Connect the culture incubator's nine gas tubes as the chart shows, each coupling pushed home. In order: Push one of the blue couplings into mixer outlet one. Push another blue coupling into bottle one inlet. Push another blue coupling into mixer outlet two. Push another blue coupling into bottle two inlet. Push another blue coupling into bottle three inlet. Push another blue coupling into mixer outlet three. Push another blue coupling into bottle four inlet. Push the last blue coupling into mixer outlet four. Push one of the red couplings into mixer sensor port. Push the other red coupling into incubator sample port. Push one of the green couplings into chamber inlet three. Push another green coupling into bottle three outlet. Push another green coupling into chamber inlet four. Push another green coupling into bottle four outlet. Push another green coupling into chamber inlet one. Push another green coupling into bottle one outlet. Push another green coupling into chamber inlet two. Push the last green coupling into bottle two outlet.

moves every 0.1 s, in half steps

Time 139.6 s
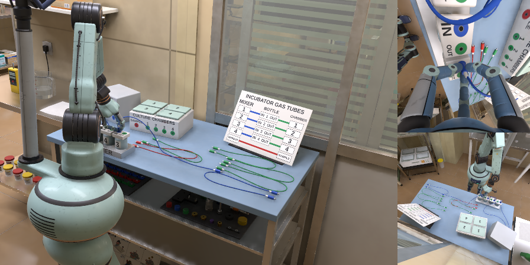C525 R423689674533592521580461544007t500488643i509507645m490507645e410558614

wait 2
R502502501t500513493i479487486m521487485
R502498501t500511494i481489488m519488487
R502496501t500510495i482490489m518490489
R502494501t500510495i484491490m517491490
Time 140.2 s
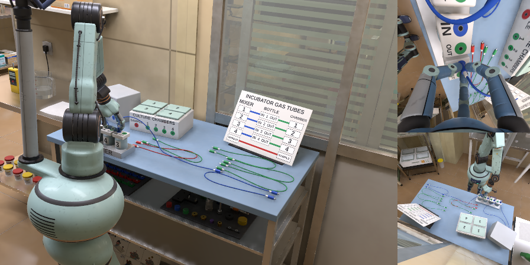C525 R423688674533592521580461545008t500487644i509506645m490506645e410558614

Rt500510495m516492490
Rt500510495i485492491m515492491
R500496500i485493491m515493491
Ri486494491
Rt500508496i489495494m511495494
R500498500t500503499i496498498m504498498
R500500500t500499500i501500500m499500500
R500502500t500497500i503502500m497502500
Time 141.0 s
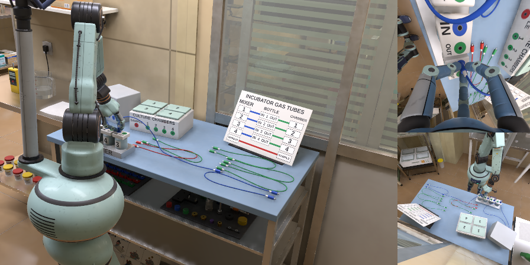C525 R423688674533592521580461545010t500485645i510506646m489506646e410558614

Rt500495500i504503500m496503500
R500500500t500493501i508505500m493504500
R500498500t500493501
R498492499t500498501i505503501
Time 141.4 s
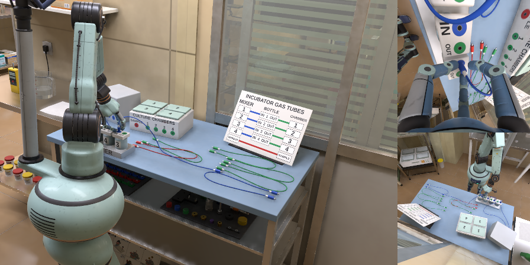C525 R423688674533592521580461545024t500479646i517510646m483510646e410558614

R497488497
R494484495
R488482493
R479482488
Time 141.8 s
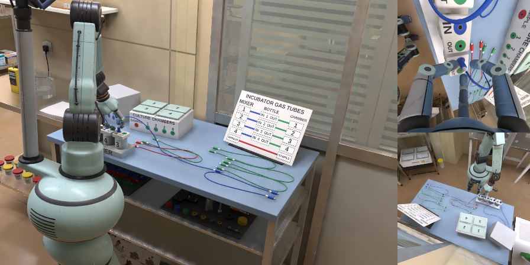C525 R422684673533592521580461545027t500479646i519511647m481510646e410556610

R473486483
R472486477496494502500
R476486470491488505500
R487484459486484507500
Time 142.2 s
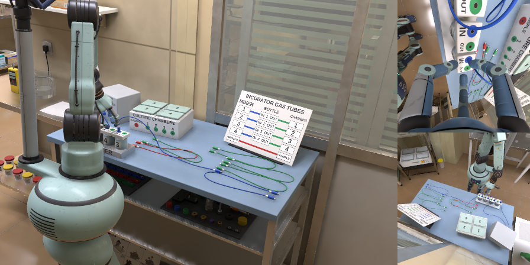C525 R416681668531593520579463549027t500479646i519511647m481510646e409554604

R501484449484484507500
R522486445484484507500
R540490448485484506500
R561496454485486506500
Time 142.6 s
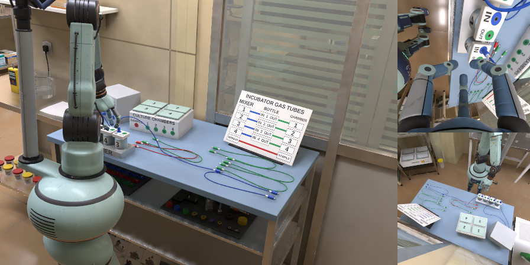C525 R420678656524596513573473562027t500479646i519511647m481510646e412552593

R575500466483488505500
R586504477485490503500
R594508486487492503500
R603512491489492504500
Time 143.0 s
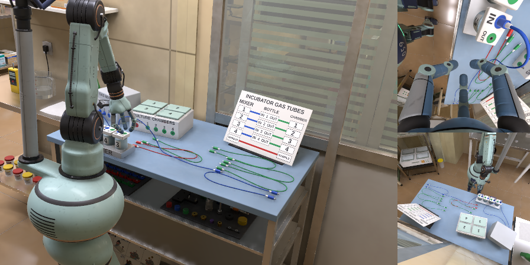C525 R438679650520598505569483570027t500479646i519511647m481510646e415552592

R609514493489490504500
R616516494490490502500
R620518495490490502500
R627522493492488504500
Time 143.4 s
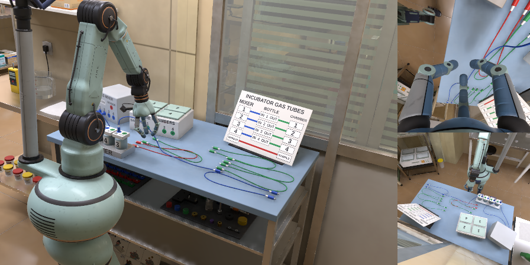C525 R462682649515599499564491576027t500479646i519511647m481510646e424555601

R630526493493486505500
R631530491496486505500
R630534490498486506500t500503501i496498500m503499501
R627540490499486507500t500503499i495497498m504498499
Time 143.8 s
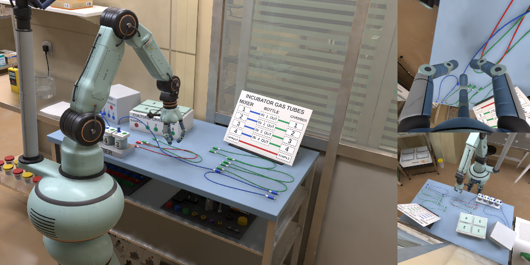C525 R490689647510599497556497583026t500479646i519511647m481510646e441562609

R618544491501486506500t500503500i497498500m503499500
R603548491501486506500t500505498i494497497m506497497
R584550492501486506500t500499500i501500500m500501500
R563552492503488505500t500504499i495497498m506497498
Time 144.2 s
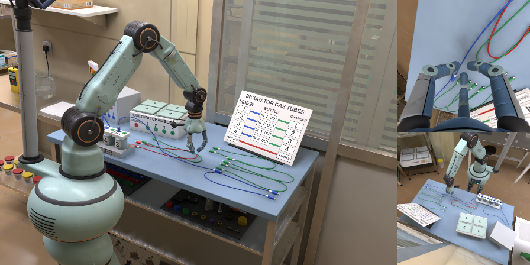C525 R512698645503600498547500588016t500484645i513508645m486508645e459574614

R545546496503490505500t500498501i502501501m498501501
R531536497m498500501
R518526500502496501500i503502502
R508514499
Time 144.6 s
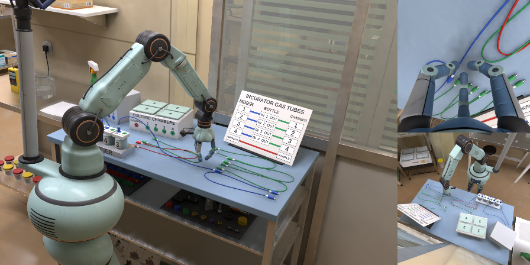C525 R519706644500600500543500590019t500482646i515508646m485508646e467581615

hold
hold
hold
hold
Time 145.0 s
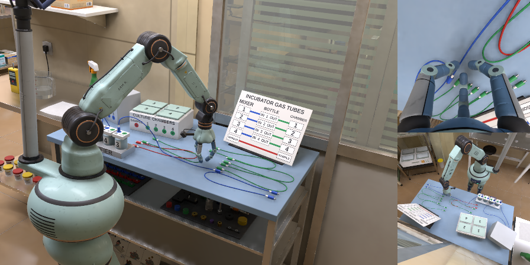C525 R519707644500600500542500591020t500482646i516509647m484508646e467581615

R500504500
R500508500
R499512502
R500512503
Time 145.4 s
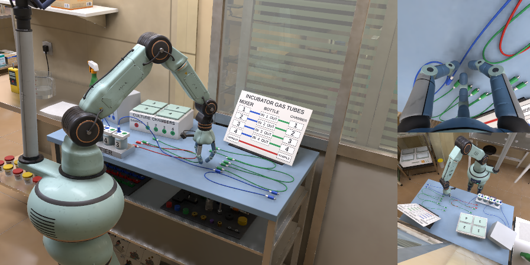C525 R519709644500600500542500591020t500482646i516509647m484509646e468582616

R502512501
R500512500
R500512500
R499510502
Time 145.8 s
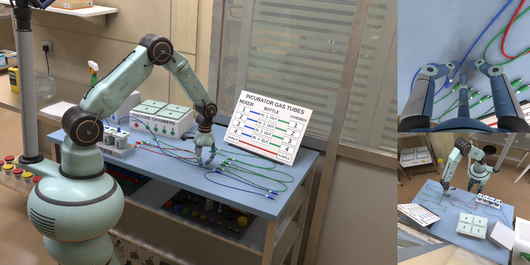C525 R519711644500600500542500591020t500482646i516509647m484509646e469584616

R500510503
R500512500
R500512500
R500510500
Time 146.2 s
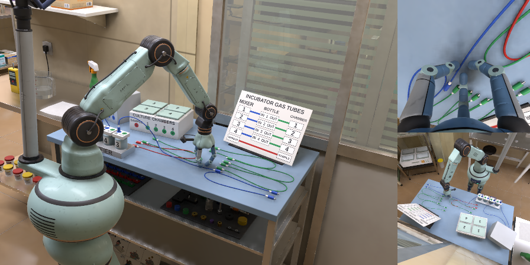C525 R519714645500600500542500591020t500482646i516509647m484509646e470585617

R500508500
R500508500
R500506500
R500506500
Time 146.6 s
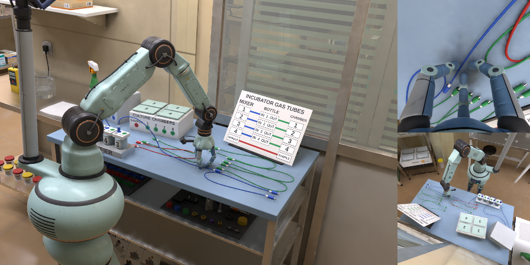C525 R519715645500600500542500591020t500482646i515509647m484509646e471586618

Rt500502501i498499500m501500501
R500500500t500505500i496498500m503499500
Rm504498500
Rt500506500i495497500m505498500
Rt500505500i496497500m504498500
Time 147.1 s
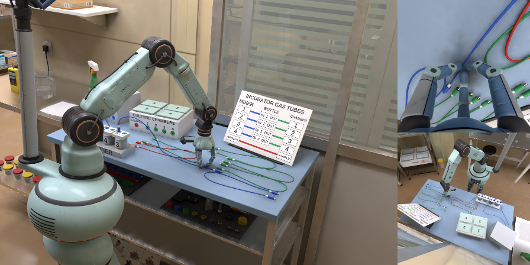C525 R519715645500600500542500591011t500487647i512507647m487507646e471586618

Rt500505500i496497500m504498500
Rt500505500i495497500m504497500
Rt500505500i495497500m504497500
Rt500506499i494497499m505497499
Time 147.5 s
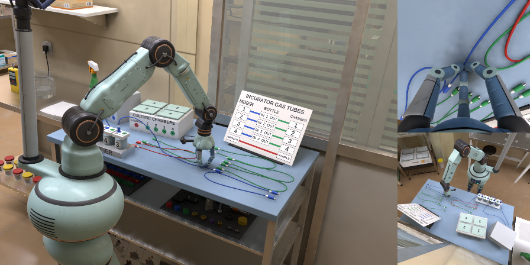C525 R519715645500600500542500591004t500491648i509505648m490506648e471586618

R501502498t500507499i493496499m506496499
Rm507496499
Rt500504498i496498498m504497498
Rt500509496i490494495m509494495
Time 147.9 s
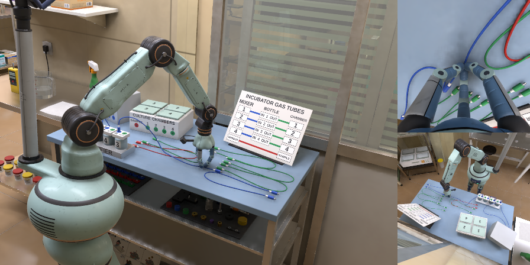C525 R519715645500600500542500591001t500493649i507504649m491505649e471586617

Rt500513494i486492492m514492492
Rt500514493i484490490m516490490
R497504500
R487504500i485491490
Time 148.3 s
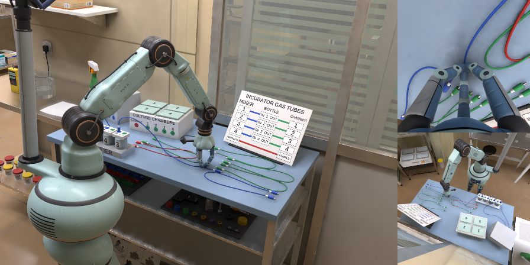C525 R520715645501600500542500591000t500494648i506504648m492505648e471586617

R477502499t500513493
R472502500
R466502501
R460502501
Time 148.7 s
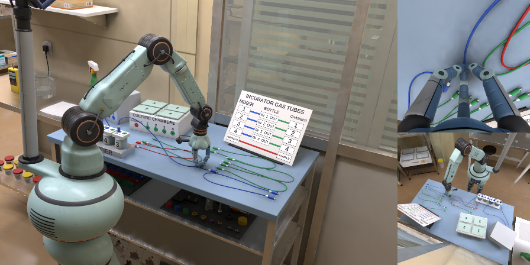C525 R514715645501600500542500591000t500494648i505504648m492505648e468584618

R459502503
R459502503
R460502501
R463500501
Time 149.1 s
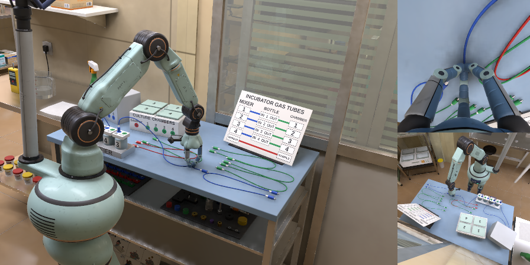C525 R505715645501600500542500591000t500494648i505504648m492505648e464581619

R465500502
R469500500
R476500501
R487500500
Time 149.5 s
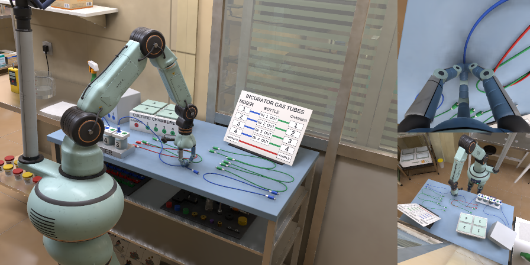C525 R499715645501600500542500591000t500494648i505504648m492505648e461578619

Ri486491491m515491491
Rt500506495i493495494m509495494
Rt500494497i504501497m498501497
Rt500486499i511505498m492504498
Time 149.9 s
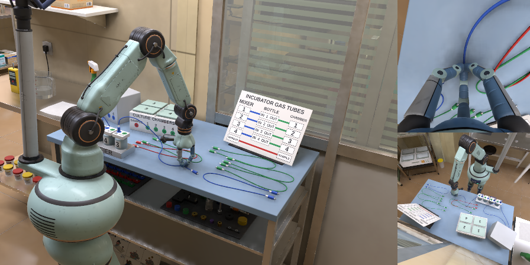C525 R498715645500600500542500591000t500493647i506504647m492505647e461578619

Rt500487499i512506499m491505499
Ri510506501
Rt500498500i504503501
Rm499501500
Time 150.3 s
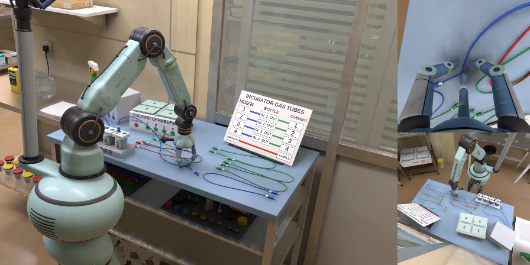C525 R498715645500600500542500591023t500480646i517510646m483509646e461578619

hold
hold
R500498500
R500496500
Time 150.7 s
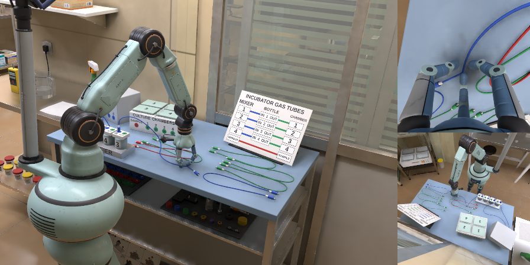C525 R498715645500600500542500591022t500481647i517510647m483510646e461578619

R500494500
R500488500
R500480500
R500470500
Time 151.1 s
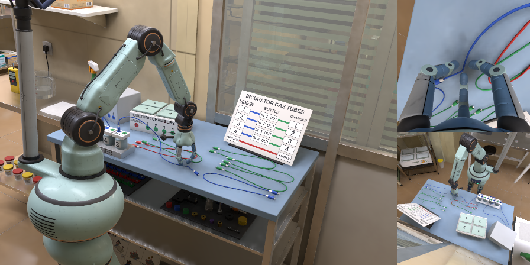C525 R498711645500600500542500591022t500481647i517510647m483510646e460577618

R500464500
R500460500
R502462501
R502478501
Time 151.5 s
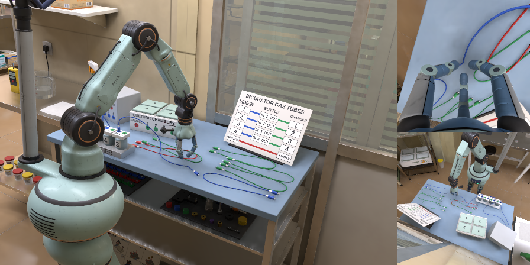C525 R498703645501600500542500591022t500481647i517510647m483510646e455572615

R500494500
hold
hold
R503492497497492500500
R505482491497484500500
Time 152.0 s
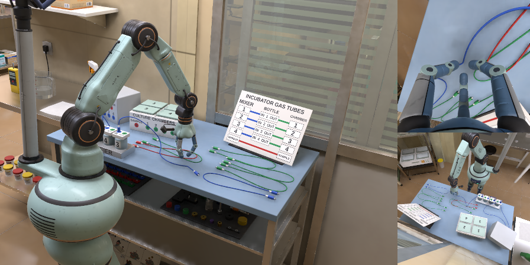C525 R498702645500600499540501591022t500481647i517510647m483510646e455571615

R509476486496476499500
R512474482491468498500
R517478476488460498500
R523488472487454497500
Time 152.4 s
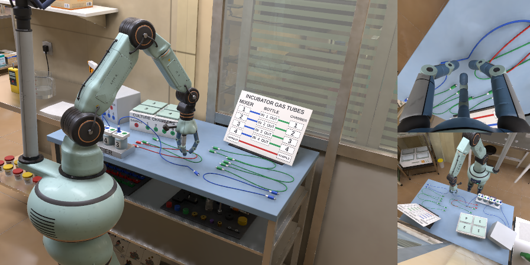C525 R501697641502600494518505598022t500481647i517510647m483510646e453569612

R524502471487450497500
R523516472486448499500
R519526477483448499500
R517532483486452499500t500501500i499499500
